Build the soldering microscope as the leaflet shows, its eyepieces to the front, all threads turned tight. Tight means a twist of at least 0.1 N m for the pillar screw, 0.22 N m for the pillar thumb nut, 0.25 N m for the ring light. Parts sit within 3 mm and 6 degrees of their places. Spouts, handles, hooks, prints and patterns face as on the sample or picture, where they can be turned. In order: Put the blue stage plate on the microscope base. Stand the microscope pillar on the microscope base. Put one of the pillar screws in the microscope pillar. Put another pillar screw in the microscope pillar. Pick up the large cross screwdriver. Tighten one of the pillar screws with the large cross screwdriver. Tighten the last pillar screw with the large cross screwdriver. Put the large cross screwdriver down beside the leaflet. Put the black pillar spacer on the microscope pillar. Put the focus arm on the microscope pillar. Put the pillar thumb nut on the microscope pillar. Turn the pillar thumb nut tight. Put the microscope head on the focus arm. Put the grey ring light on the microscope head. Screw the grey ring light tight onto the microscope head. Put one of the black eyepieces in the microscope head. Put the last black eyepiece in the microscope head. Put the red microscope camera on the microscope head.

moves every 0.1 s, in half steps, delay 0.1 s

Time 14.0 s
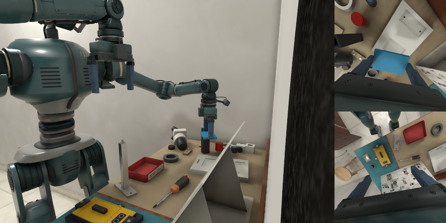C511 R460515393500600500562500578110e412474337 L542572464500600499498499400089e494526521

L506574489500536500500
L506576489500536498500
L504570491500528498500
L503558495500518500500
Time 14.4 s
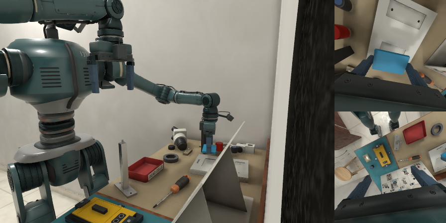C511 R460515393500600500562500578110e412474337 L544588461500600500471500404089e493531517

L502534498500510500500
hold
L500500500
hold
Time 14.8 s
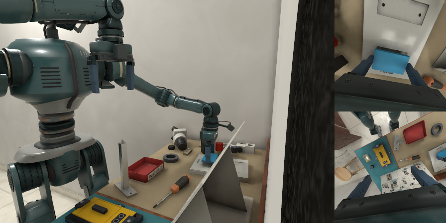C511 R460515393500600500562500578110e412474337 L544596460500600500462500407089e493534515

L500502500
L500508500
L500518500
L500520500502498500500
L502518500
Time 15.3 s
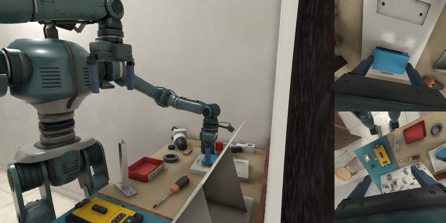C511 R460515393500600500562500578110e412474337 L544598460500600500463500407089e492535515

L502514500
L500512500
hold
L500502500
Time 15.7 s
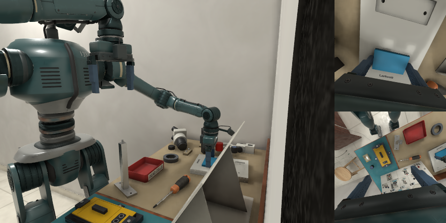C511 R460515393500600500562500578110e412474337 L544601460500600500463500407089e492536514

hold
hold
L500500500500500500514
hold
hold
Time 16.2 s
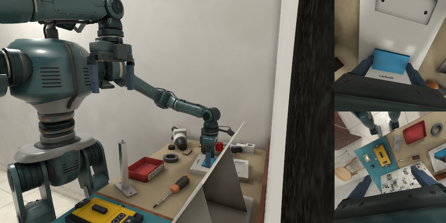C511 R460515393500600500562500578110e412474337 L544601460500600500463500407093e492536514

hold
hold
hold
R500470500e495476507 L500490500
R500436500e487446513 L497480497500500500460
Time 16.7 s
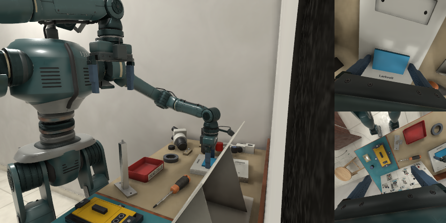C511 R460515393500600500562500578110e412474337 L544601460500600500463500407103e492536514

R498414500e480426521 L479472480500500500460
R498410500e479426525 L457470462500500500460
R498420500e481440527 L436476442500500500460
R500436500e483448526 L423482431500502502466
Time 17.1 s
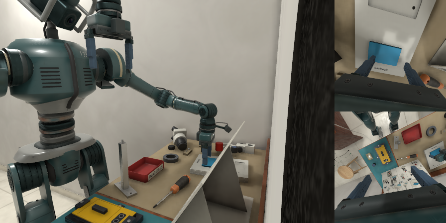C511 R460496393501600500563500578110e409461341 L538595455501600500463501407075e492535514

R500466500e489468517 L415484431503504503500
Re495486507 L412476437503508505500
L408464447506512509500
L407454457509518514500e511506465
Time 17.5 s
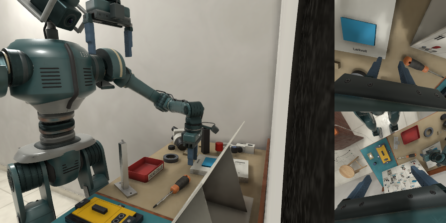C511 R460490393500600500563500578110e406453344 L520591441498600502459501409045e492539510

L405446468512522518500e523486464
L405440476515526519500e533468464
L407438479515526519500e538458461
L407436479515526519500e539456453
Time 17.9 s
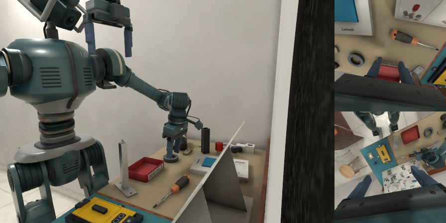C511 R460490393501600500563500578110e406453344 L500579434488598513444504417045e496537502

R500500500 L407436479515526521500e537456445
L407436478513526520500e533454435
L410440471512522518500e529452426
L410442463510518516500e525446417
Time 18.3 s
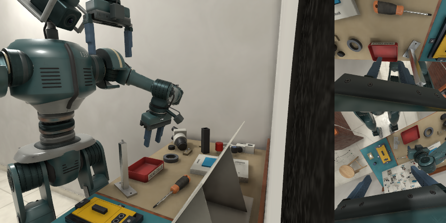C511 R460490393500600500563500578110e406453344 L480566429479594525429503430045e504528490

L412444452507512513500e519440412
L417454449504508509500e511438412
L434486461504504507500e501458432
L453516480501502506500e497480460
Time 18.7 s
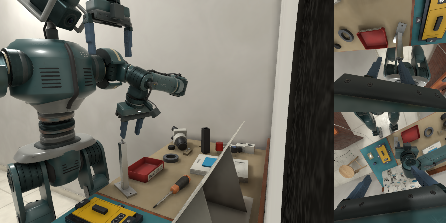C511 R460490393501600500563500578110e406453344 L462555420475591532423501437045e508516472

L474520492e499494484
hold
hold
hold
L498524500
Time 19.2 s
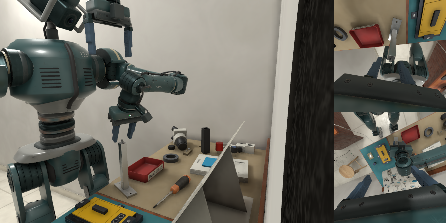C511 R460490393501600500563500578110e406453344 L457558418474591533422500437045e507513467

L497548503500502500490
L497554505
L495544505
L495540505
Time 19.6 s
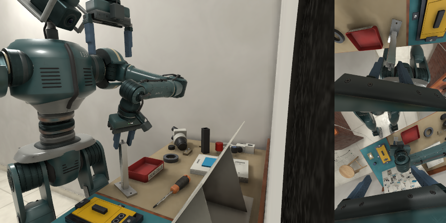C511 R460490393501600500563500578110e406453344 L457566419474591533422500438035e507517467

L495536505
L497522505
L498508502
hold
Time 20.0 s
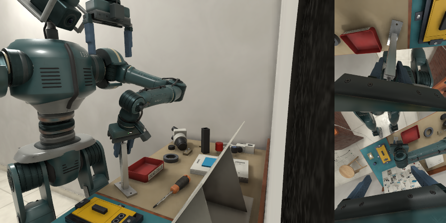C511 R460490393501600500563500578110e406453344 L456573420474591533422500438035e506521468

L500500500500500500464
hold
hold
hold
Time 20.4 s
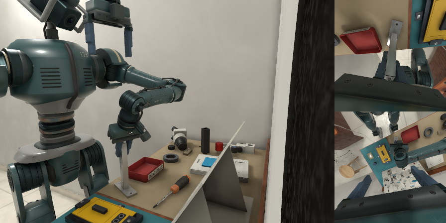C511 R460490393501600500563500578110e406453344 L456573420474591533422500438022e506521468

hold
hold
L500488500
L500474502
L500462510
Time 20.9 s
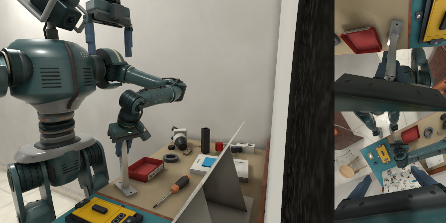C511 R460490393501600500563500578110e406453344 L456572420474591533422500438022e506520468

L502452526
L501448553
L502446575
L511448588500504500500
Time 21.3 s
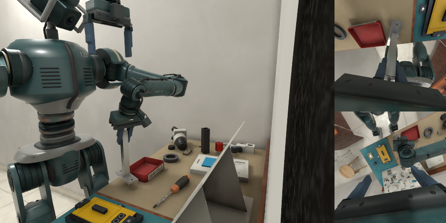C511 R460490393501600500563500578110e406453344 L456562428474591533422500438022e508516473

L524450589500508500500
L549458581500514500500e503448596
L573468570500522500500e495446589
L591480552500528500500e490458576
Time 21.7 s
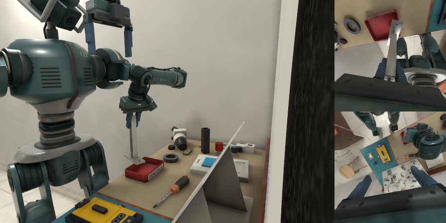C511 R460490393501600500563500578110e406453344 L464553446477591534417500444022e509508492

L601490539500530498500e489462560
L608494534498532498500e487466552
L607494532498532498500e486480546
L607494532498534498500e485492542
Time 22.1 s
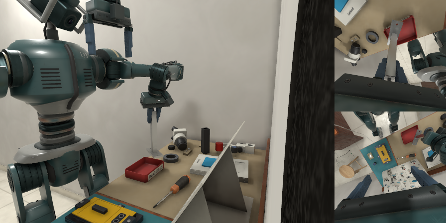C511 R460490393501600500563500578110e406454344 L485551455485592537407500463022e507500507

L609494529498534498500e487494534
L610498527498532498500e489494525
L613500520500532498500e495494513
L613502510500530498500e502494498
